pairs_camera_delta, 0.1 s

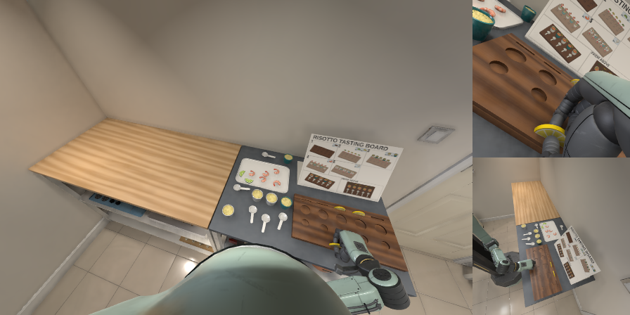R 434 385 689, 1 57 82, 30 -79 54, 1, tips 22 41 128, 24 70 130, 8 52 84, -14 49 74. Base. Camera 787, 0 -68 -73

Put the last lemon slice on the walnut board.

position x=+1 y=-2 z=-2 grip=-1 thumb thumb_x=+0 thumb_y=+1 thumb_z=+0 index index_x=+0 index_y=+0 index_z=+0 middle middle_x=+0 middle_y=+0 middle_z=+3 ring ring_x=+0 ring_y=-1 ring_z=+5 | base forward=+0 left=+0 turn_left=+0.0
